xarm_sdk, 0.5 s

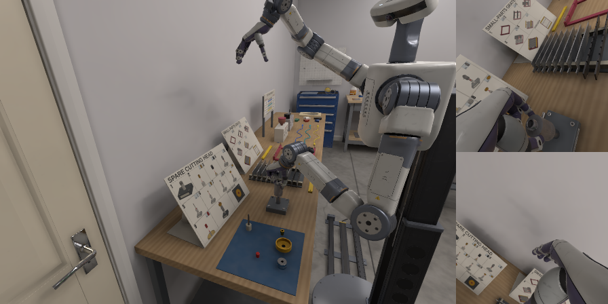R 565 3 647, 0 0 -100, 100 0 0, 96, tips 15 -12 123, 21 106 124, 4 106 125, -13 107 122, -28 104 102. L 428 76 123, 0 0 -100, -76 65 0, 19, tips 15 -23 124, 15 -69 126, 6 -45 62, -10 -42 56, -22 -42 51. Camera 293 946 630, 37 -85 -37, -93 -37 -5
right.set_servo_cartesian([565.1, 3.3, 647.4, -180.0, 0.0, 90.0])
right.set_gripper_position(850)
right.move_thumb(14.9, -12.0, 123.1)
right.move_index(21.1, 105.6, 124.2)
right.move_middle(3.9, 106.3, 125.3)
right.move_ring(-12.6, 106.7, 121.6)
right.move_little(-28.1, 104.4, 102.2)
left.set_servo_cartesian([428.3, 76.0, 123.3, -180.0, -0.2, -130.2])
left.set_gripper_position(170)
left.move_thumb(15.1, -23.1, 124.4)
left.move_index(15.4, -69.4, 125.6)
left.move_middle(6.1, -45.1, 62.4)
left.move_ring(-10.4, -42.1, 56.2)
left.move_little(-21.9, -41.7, 50.6)

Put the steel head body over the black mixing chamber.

right.set_servo_cartesian([564.3, 3.1, 647.9, -180.0, 0.0, 90.0])
left.set_servo_cartesian([427.8, 75.3, 123.1, -180.0, 0.0, -159.4])
left.set_gripper_position(38)
left.move_thumb(16.0, -38.7, 121.3)
left.move_index(17.3, -53.4, 121.5)
left.move_middle(6.1, -44.3, 62.9)
left.move_ring(-10.6, -42.4, 56.0)
left.move_little(-21.5, -41.7, 50.5)
